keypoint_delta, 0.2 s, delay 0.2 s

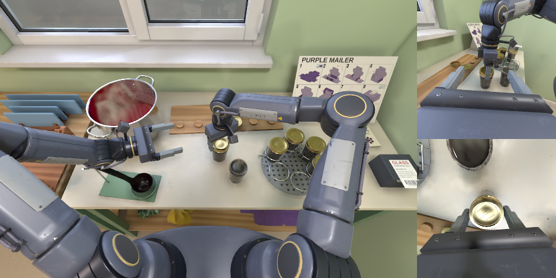R 47 657 443, 0 100 0, -89 0 -45, 73. L -113 542 391, 92 15 36, 36 0 -93, 96. Base. Head 0 54. Camera 756, 0 82 58, 100 0 0

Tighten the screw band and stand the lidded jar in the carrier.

R500508500500499473502499526 L500500500 B500500500 E501500
